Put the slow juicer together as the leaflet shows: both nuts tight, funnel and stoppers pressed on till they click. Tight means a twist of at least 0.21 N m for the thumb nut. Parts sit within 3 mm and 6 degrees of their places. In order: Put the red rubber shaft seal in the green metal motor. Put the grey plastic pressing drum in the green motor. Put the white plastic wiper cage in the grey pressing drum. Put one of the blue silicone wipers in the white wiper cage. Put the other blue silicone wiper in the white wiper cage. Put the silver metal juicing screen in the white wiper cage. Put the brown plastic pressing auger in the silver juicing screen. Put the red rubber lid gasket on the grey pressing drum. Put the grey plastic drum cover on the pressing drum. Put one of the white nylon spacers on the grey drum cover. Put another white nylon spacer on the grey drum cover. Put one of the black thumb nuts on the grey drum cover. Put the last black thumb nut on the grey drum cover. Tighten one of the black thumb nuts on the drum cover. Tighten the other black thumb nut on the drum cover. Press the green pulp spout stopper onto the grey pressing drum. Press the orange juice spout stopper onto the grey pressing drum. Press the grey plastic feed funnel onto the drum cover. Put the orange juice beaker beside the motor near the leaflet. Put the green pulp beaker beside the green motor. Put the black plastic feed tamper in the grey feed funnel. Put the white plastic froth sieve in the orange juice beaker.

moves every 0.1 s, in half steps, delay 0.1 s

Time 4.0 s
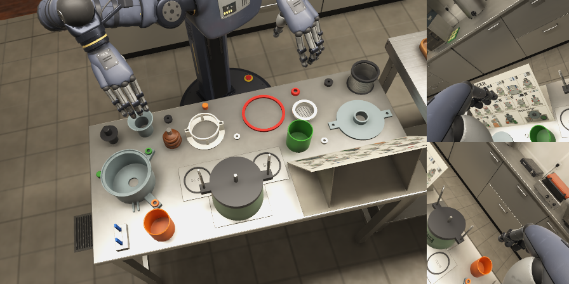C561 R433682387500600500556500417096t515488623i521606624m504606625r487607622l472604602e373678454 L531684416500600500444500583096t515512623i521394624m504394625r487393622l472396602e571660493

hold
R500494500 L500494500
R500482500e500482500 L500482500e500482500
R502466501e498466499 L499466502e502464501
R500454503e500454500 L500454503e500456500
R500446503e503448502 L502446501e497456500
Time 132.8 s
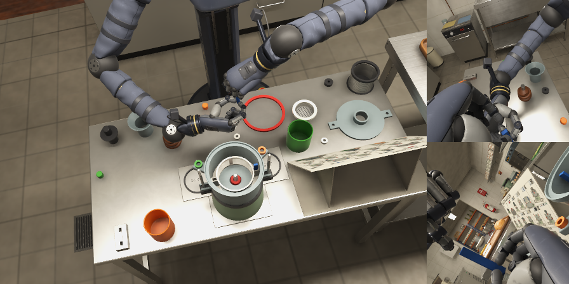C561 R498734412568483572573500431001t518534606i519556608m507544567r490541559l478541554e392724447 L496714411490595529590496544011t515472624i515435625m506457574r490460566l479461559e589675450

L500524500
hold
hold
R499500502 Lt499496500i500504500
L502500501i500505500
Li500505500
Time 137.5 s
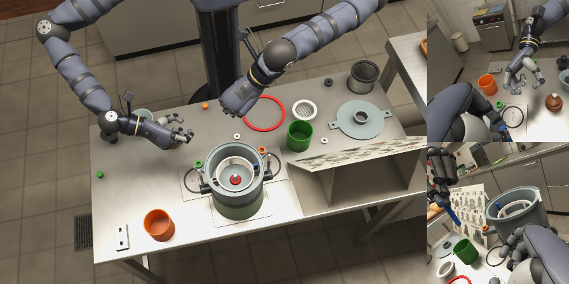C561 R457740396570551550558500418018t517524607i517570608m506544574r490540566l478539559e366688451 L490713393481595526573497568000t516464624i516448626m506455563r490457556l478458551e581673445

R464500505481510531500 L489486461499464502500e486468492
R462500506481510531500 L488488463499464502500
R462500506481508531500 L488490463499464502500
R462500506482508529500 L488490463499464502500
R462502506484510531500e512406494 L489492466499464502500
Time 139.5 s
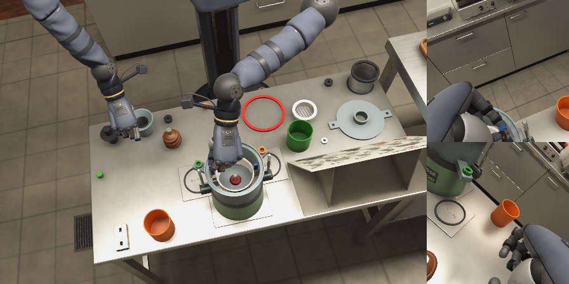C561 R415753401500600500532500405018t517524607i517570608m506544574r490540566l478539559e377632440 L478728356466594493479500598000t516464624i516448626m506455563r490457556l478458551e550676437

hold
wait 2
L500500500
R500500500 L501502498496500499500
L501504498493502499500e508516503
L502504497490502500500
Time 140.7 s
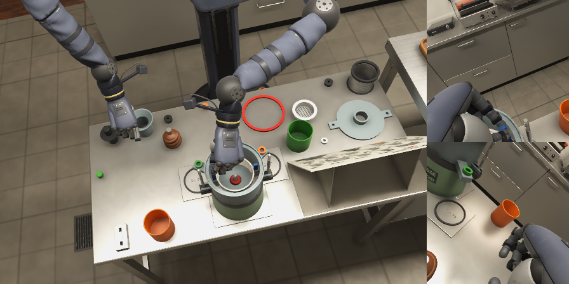C561 R415753401500600500533500405018t517524607i517570608m506544574r490540566l478539559e377633440 L478731355467593486480508598000t515464624i516448626m506455563r490457556l478458551e552681438

L502510501
L500510500
L500510500
L500510500
L500508500
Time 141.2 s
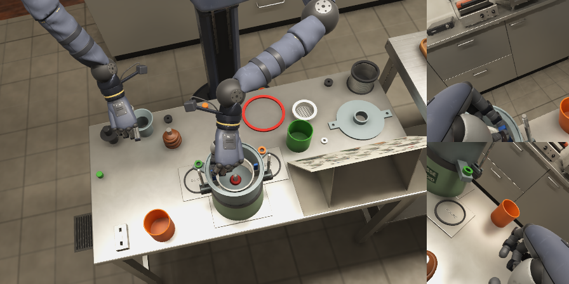C561 R415753401500600500533500405018t517524607i517570608m506544574r490540566l478539559e377633440 L478734355467593486480508598000t515464624i516448626m506455563r490457556l478458551e551683438

L500508500
L500510503
L500510503
L500510503
L499510502
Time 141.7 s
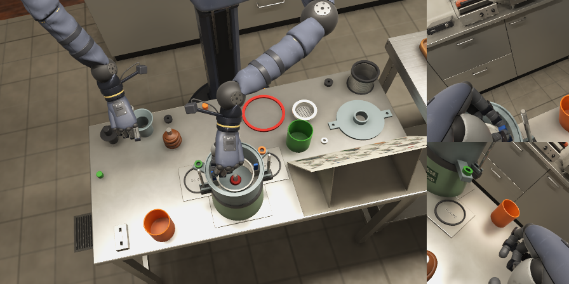C561 R415753401500600500533500405018t517524607i517570608m506544574r490540566l478539559e377633440 L478736356467593486480508598000t515464624i516448626m506455563r490457556l478458551e551684439

L499510504
L499508504
L500508503
L500510503
L500510503e499520504
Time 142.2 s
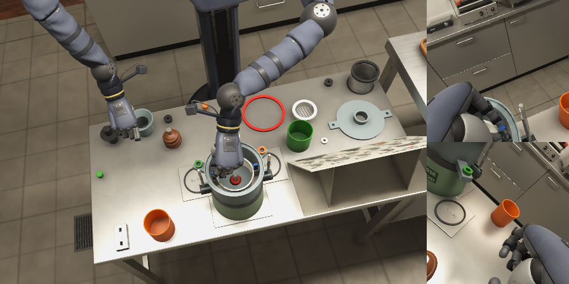C561 R415753401500600500533500405018t517524607i517570608m506544574r490540566l478539559e377633440 L478739356467593486480508598000t515464624i516448626m506455563r490457556l478458551e551686439

L499510502
L500506500
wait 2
Lt501495498i501506498
Lt500499500i500501500
Lt500502500i500498500
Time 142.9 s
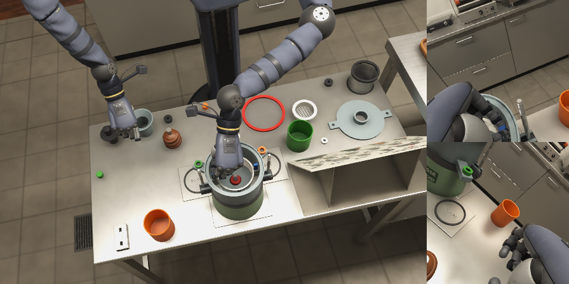C561 R415753401500600500533500405018t517524607i517570608m506544574r490540566l478539559e377633440 L478741357467593486480508598000t515464624i516448626m506455563r490457556l478458551e551689440

Lt500503500i500497500
Lt500504500i499497499
Lt500504500i498488500m500501503r500501502l500501501
Lt500504500i498485499m500501506r500504504l501503503
Lt500501500i499492498r500501505l500501504
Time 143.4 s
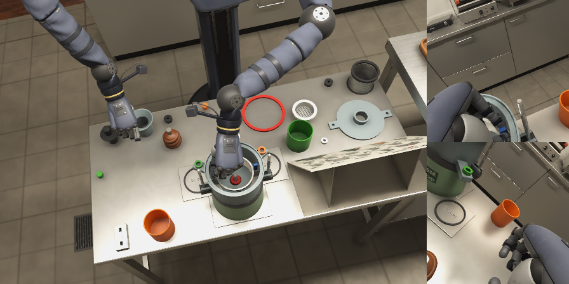C561 R415753401500600500533500405018t517524607i517570608m506544574r490540566l478539559e377633440 L478741357467593486480508598004t515469624i516445627m506455563r490457556l478458551e551689440

Lt500498500i500498499r500501503l500501503
Li500502500m500502504r500499505l500499504
Lm500501505l501501505
Lm500500505
Lm500500502r500500502
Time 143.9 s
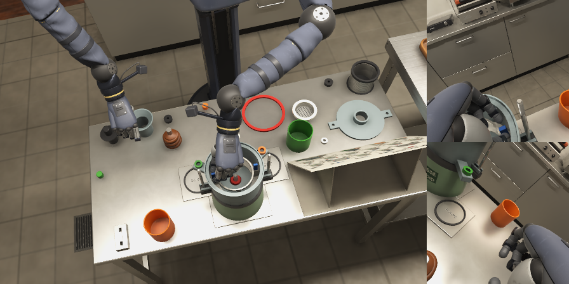C561 R415753401500600500533500405018t517524607i517570608m506544574r490540566l478539559e377633440 L478741357467593486480508598006t515468624i515437625m506457571r490459563l478460557e551689440

Lm500499502
L500492500r500501501
L500478500r500501501
L502464501
L502454501
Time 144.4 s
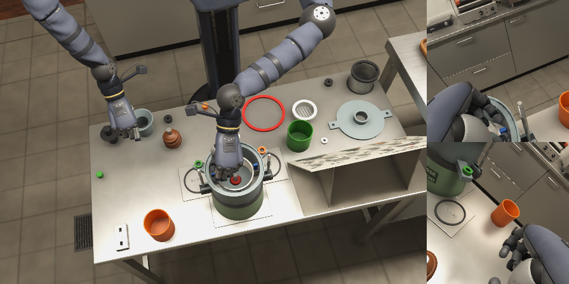C561 R415753401500600500533500405018t517524607i517570608m506544574r490540566l478539559e377633440 L478739356467593486480508598006t515468624i515438625m507456574r490459566l479461559e551688440

L500452500
L500456500
L500468500
L502486501
hold
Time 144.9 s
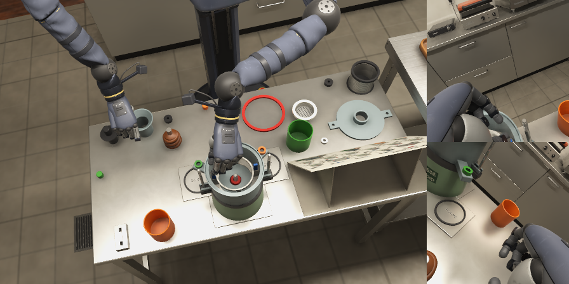C561 R415753401500600500533500405018t517524607i517570608m506544574r490540566l478539559e377633440 L478727357467593486480508598006t515468624i515438625m507456574r490460566l479461559e553683438

hold
hold
Lt500501501i500498501
Lt500510502i500487503m499500511
Lt500526503i503473503m498490532
Lt500537500i506465500m497464547
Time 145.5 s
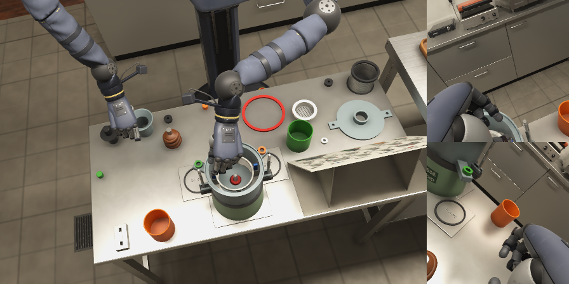C561 R415753401500600500533500405018t517524607i517570608m506544574r490540566l478539559e377633440 L478727357467593486480508598015t515473626i515430627m506457581r490460566l479461559e553683438

Lt500534496i505471496m500443538
Li506482496m502455520
Lm503471502
Lm501487499
Lm500492499
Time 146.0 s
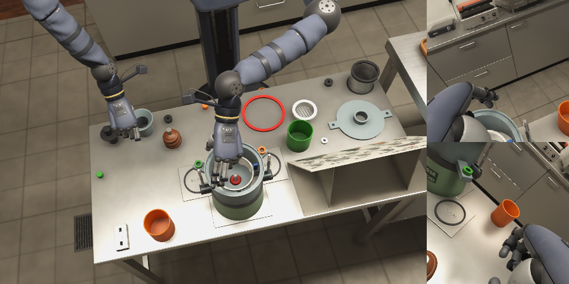C561 R415753401500600500533500405018t517524607i517570608m506544574r490540566l478539559e377633440 L478727357467593486480508598096t515512623i523395624m506397625r490460566l479461559e553683438

hold
hold
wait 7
L506484505
L517468514
L538466532501500498500e555478505
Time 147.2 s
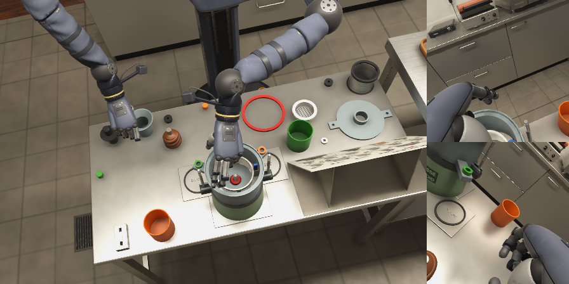C561 R415753401500600500533500405018t517524607i517570608m506544574r490540566l478539559e377633440 L479725357467593486480508598096t515512623i524394624m506394625r490460566l479461559e554682438

L559476551502500497500e579482513
L575488560502500497500e591494523
L580498567502500497500e597500532
L580508570502500497500e595500538
L580512570504500495500
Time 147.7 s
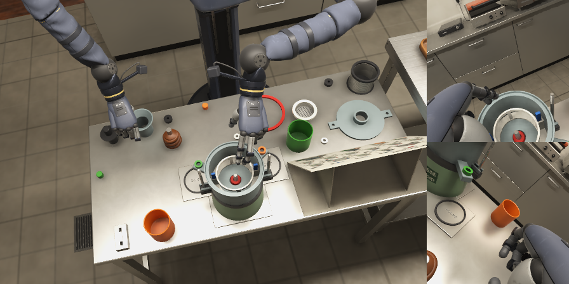C561 R415753401500600500533500405018t517524607i517570608m506544574r490540566l478539559e377633440 L497721372469594486480508598096t515512623i524394624m506394625r490460566l479461559e574679443

L581516568505500494500
L578518569505502494500
L578522569505502494500e575502556
L580524567505500494500e570500560
L580524567505500494500e566498564
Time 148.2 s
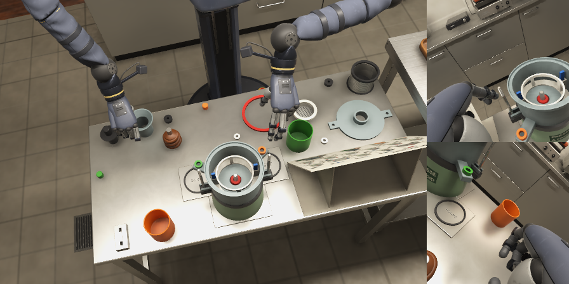C561 R415753401500600500533500405018t517524607i517570608m506544574r490540566l478539559e377633440 L519725390474596489481506598096t515512623i524394624m506394625r490460566l479461559e597680456

L578524569505500491500e564496568
L577526567505500491500e559498571
L576524565505500491500e555498576
L578526566506502492500e550498582
L577528567505502491500e547498587
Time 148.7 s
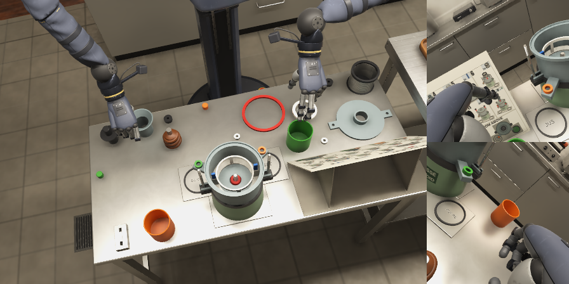C561 R415753401500600500533500405018t517524607i517570608m506544574r490540566l478539559e377632440 L540732409482598492481505598096t515512623i524394624m506394625r490460566l479461559e614680475

L575528566505500491500e541494588
L575528566505500491500e536490591
L576528565503500492500e529488596
L575530563505500494500
L575530563505500494500
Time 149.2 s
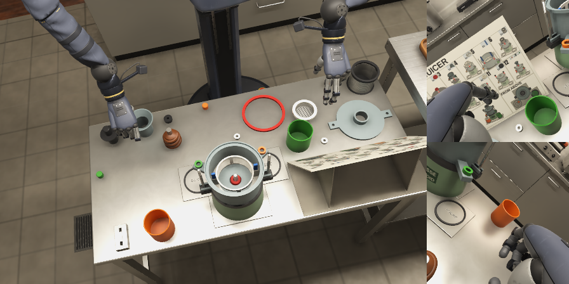C561 R415753401500600500533500405018t517524607i517570608m506544574r490540566l478539559e377633440 L562740427489599495482503598096t515512623i524394624m506394625r490460566l479461559e625678500

L575530566503500492500
L575532566503500492500
L575534563502500494500
L575536563501500496500
L575536563504500495500
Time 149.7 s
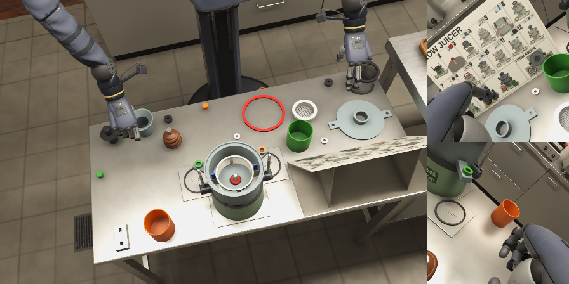C561 R415753401500600500533500405018t517524607i517570608m506544574r490540566l478539559e377633440 L583749444495600498482501598096t515512623i524394624m506394625r490460566l479461559e627674528

L575538563
L573540562502500497500
L570544560501500496500
L564546555
L546542541501500498500
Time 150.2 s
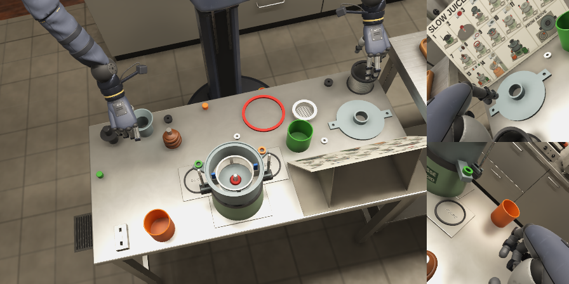C561 R415753401500600500533500405018t517524607i517570608m506544574r490540566l478539559e377633440 L603760461499600499482500598096t515512623i524394624m506394625r490460566l479461559e623668548

L527534524
L513520510501498498500
L503508502
hold
hold
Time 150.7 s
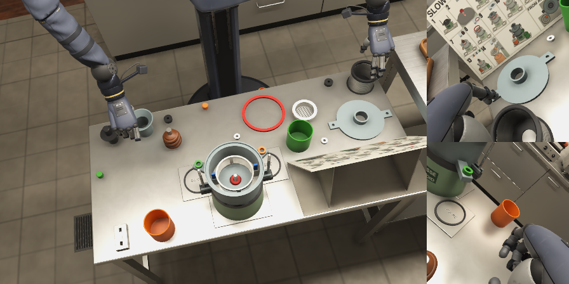C561 R415753401500600500533500405018t517524607i517570608m506544574r490540566l478539559e377633440 L609766466500600500482500598096t515512623i524394624m506394625r490460566l479461559e622667549

hold
hold
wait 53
L498520499
L498540499
L500544497498502499500
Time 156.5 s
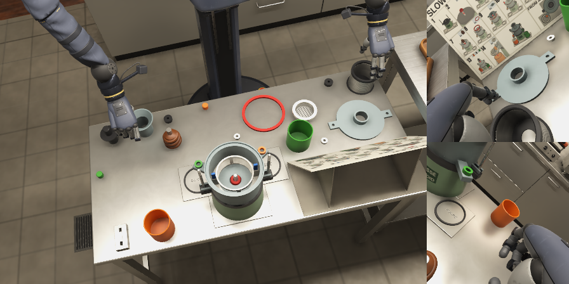C561 R415753401500600500533500405018t517524607i517570608m506544574r490540566l478539559e377633440 L609768466500600500481500598096t515512623i524394624m506394625r490460566l479461559e623668548

L501540498
L499524502500500500500
hold
L500500500
L500500500
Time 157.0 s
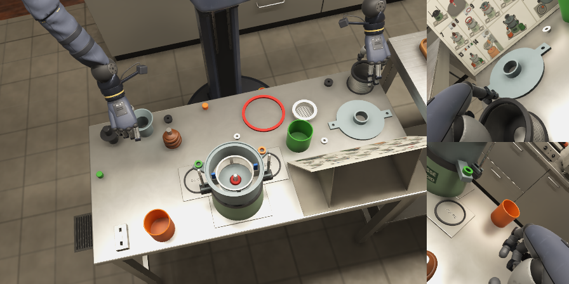C561 R415753401500600500533500405018t517524607i517570608m506544574r490540566l478539559e377633440 L609776466500600500482500598096t515512623i524394624m506394625r490460566l479461559e624671543

hold
hold
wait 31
Lt500492502i500503501m500503500
Lt500489502i500505501m500505500
Li500505501m500505500
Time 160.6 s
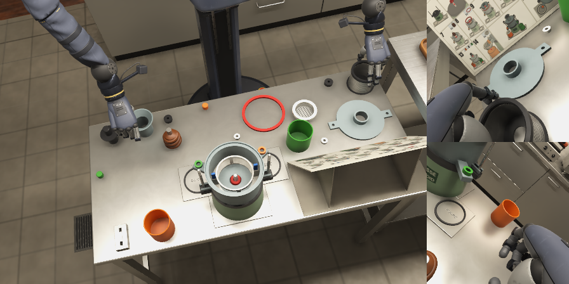C561 R415753401500600500533500405018t517524607i517570608m506544574r490540566l478539559e377633440 L609776466500600500482500598096t515509624i524396625m506395625r490460566l479461559e624671543

Lt500499500i500503500m500505500
Lt500499500m500501500
Lt500490502i500505502m500504501r500500499l500500499
Lt501480502i500508502m500507500r500500497l500500497
Lt501474502i499512503m500511501l501500497
R502500501 L500498500r500500497
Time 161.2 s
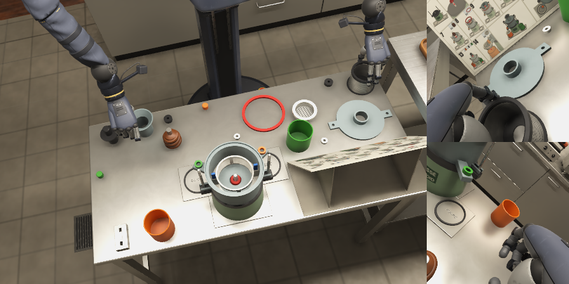C561 R415753401500600500533500405018t517524607i517570608m506544574r490540566l478539559e377633440 L609776466500600500482500598091t515504624i524398625m506399625r490460565l479461558e624671543

R512504507500496500500 L498482499i499513502m500511500r500500497l501499497
R527508514500492500500 L498460496500502500500
R538510522500484500500e509512479 L487436487500504500500m500511500r500500497
R546512528500476500500e509516479 L474418478500504500500r500500497l500500498
R548514527500472500500 L460416464500506500500
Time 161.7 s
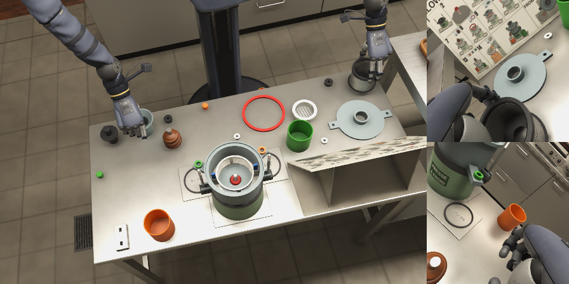C561 R420754404500600500539500408018t517524607i517570608m506544574r490540566l478539559e378634438 L607768464500600500483500599089t515503625i524399625m506400625r490460560l479460554e623668547

R544516524500472500500 L450422454500508500500
R544518524500472500500 L442428447500508500500r500499498l500499498
R543524526500474500500 L437434444500508500500
R534526521500482500500e506534476 L435440440500510500500
R521526512500488500500e505532481 L434442438500510500500m501510500r499499499l500499499
